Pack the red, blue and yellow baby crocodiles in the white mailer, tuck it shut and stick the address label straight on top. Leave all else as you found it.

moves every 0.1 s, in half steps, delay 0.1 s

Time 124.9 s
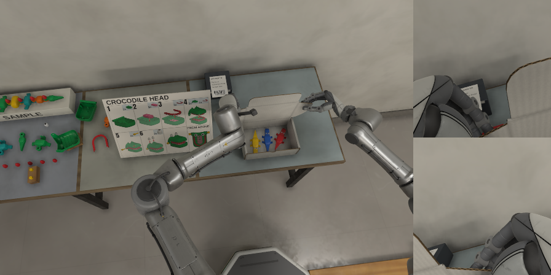C568 R596757390414550505506500600005t517539634i525560636m507560636r489563631e681742283 L526756383533594509525500403007t517461634i525438636m507438635r489437632e455704286

Rt501504500m500498500r500495500 Lt501496500i500506500m500505500r500506500
Rt500503499i500499500r500493500 Lt500499499i500501499m500500499r500501499
Rt501508497i499498499m500499499r500499499 Lt500495498i499502498m500500499r500503499
Rt501512495i499496498m500497498r500497499 Lt501490497i499503498m500501499
Rt501512496 Lt501489496i499505498m500503499r500502499
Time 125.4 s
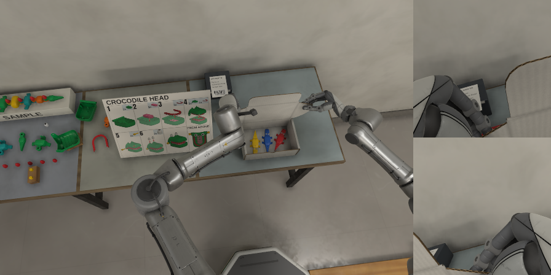C568 R596757389414550505506500600000t517541634i524557635m507558636r489558632e681742283 L526756383533594509525500403001t517459634i524443635m507441635r489441632e455704286

Rt501511496i499494498m499496498r500498499 Lt501490497r500503499
Rt501511497r500498499 Lt501490497
Rt501511497 Lt500490497i499505498
Rt501511497m500497499 Lt500490497
Rt501511496 Lt500490497
Rt501511496 Lt500490497
Rt501511496 Lt500490497
Rt500511496 Lt500490497
Rt500511497 Lt500490497
R498498496500502500500t500511497 Lt500490497m499503499
R500498496500504500500t500511497 L498498496502496499500t500491497
R499498494500508500500t500511496 L499498494501492497500t500491496
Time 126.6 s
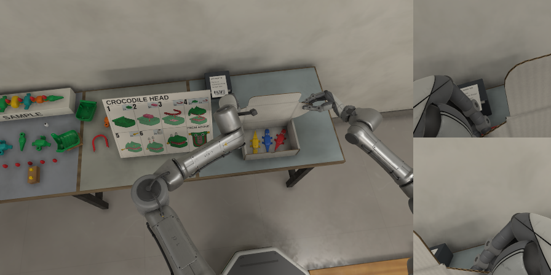C568 R596757390414550505506500600000t517542634i524556635m506558635r489558632e681743283 L526756383533594509525500403000t517458634i524444635m507442635r489441632e455704286

R498498492500514500500t500511496 L500498491502484495500t500490496
R497498490500520500500t500511496 L501498488502476495500t500490497e505512502
R495498487501526502500t500511496 L502500486504468494500t500490497i499504499e508516503
R495498485501530502500t500511496 L503498485504464494500t500490497e511518504
R495498485501532502500t500511496 L503500485503464492500t500489497e513520504
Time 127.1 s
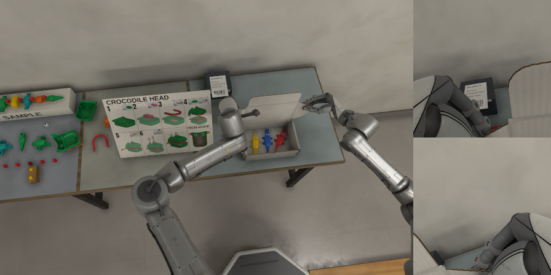C568 R596757388415550518520500598000t517542634i524556635m506558636r489559632e677752279 L526756381534593516541501409000t517459634i524444634m506442635r489441632e455707285

R494498488501534502500t500511496i499495498r500496498 L503500485504464491500t500489497
R493498486501534502500t500511496 L505500484505464493500t500489496
R491500487501534502500t500511496 L508500485505464493500t500489496
R490500485501532502500t500511496r500496498 L509500487505464493500t500489496
R488500486501532502500t500511496i499496498 L509500487507464492500t499489496
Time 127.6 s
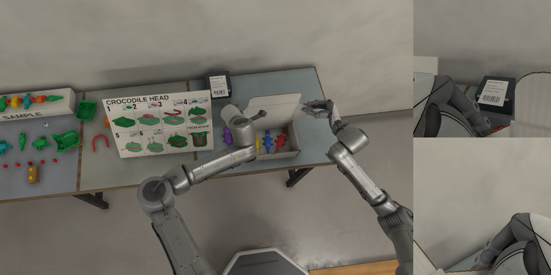C568 R596757386424549542548500588000t517541634i524556635m506558636r489560632e663768272 L527756378533589531568501427000t517459634i524444635m506442635r489440632e459712286

R488500486501534502500t500511496e430534491 L511500486508464494500t499490496e533522512
R487500487501534502500t500511497 L512502485508464494500t499490496e537520515
R487498487501532502500t500511497 L515502486510464493500t499490497e541524515
R487498487501532502500t500511497 L518502486512464494500t499490497m500503498e545528513
R486500489501530502500t499511497 L521502487512468494500t499490497e545524513
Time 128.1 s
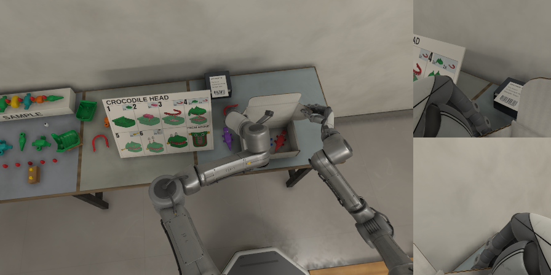C568 R595757384438548563571499570000t517541634i524556635m506558636r489561632e646777268 L529756376526584547588500452000t517458634i524444635m506442635r489441632e466718289

R487498491501526502500t499511496 L519502488511472495500t499491497i500505498e541524511
R489498492500518500500t499511496r500496498 L513500491507480496500t499491497
R493498495500510500500t499511496 L509500495505488497500t498491497
Rt499510496 L505498497504494498500t498491497
R495498498t499510496r500497499 Lt498491497
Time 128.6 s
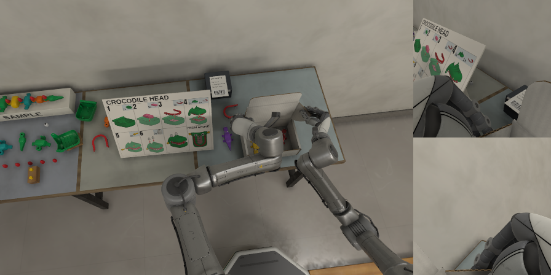C568 R594757382452547574584499555000t517542634i524556635m506558636r489560631e635780267 L532756375517579559596500472000t517458634i525443635m506442634r489442632e474723291

Rt499510497 Lt498491497
Rt499510497 Lt498491497i498506497
Rt499510497 Lt499493498i499505498m500502499
Rt499510497 L499500498504502498500t499498500i500502500m500501500r500501500
Rt499510497 L497500499508502498500t500501500i501500500m500499500r500499500
Rt498510497 L492502497515504495500i500499500
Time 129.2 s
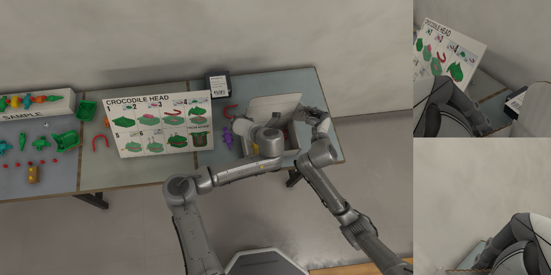C568 R594757382452547574584499555000t517542634i524556635m506558636r489560631e634780267 L532756375517578560596500472000t517458634i525443635m506442634r489442632e474723291

Rt498510496 L490502498523506493500m500499500r500499500e474534475
Rt498510496 L487504497530508489500t500501500i500499500m500499500r500499500e474560462
Rt498510496 L487506497536508486500t500503500i500497500m500497500r500497500e477580451
Rt498510497 L490506498536508486500t499507500i500491500m500492500r500491500e485580452
Rt498510497 L493504499530506489500t499507500i500491500m500492501r500491499e492568457
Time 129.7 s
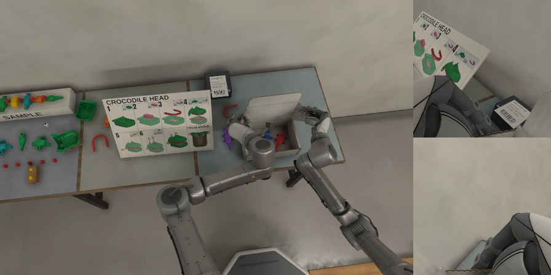C568 R593757382452547574584499555000t517542634i524556635m506558636r489560631e634779267 L530756375526562574594500467004t517461634i526441635m506440634r489438632e468734284

Rt498511497i500496499 L496502497521504494500r500492499
Rt498511497 L498502496513502495500i499497500r500495499e503532479
Rt498511497 Lr500498499
Rt498511496 L499498498504500498500r500501500
Rt498511496 L499498498r500503500
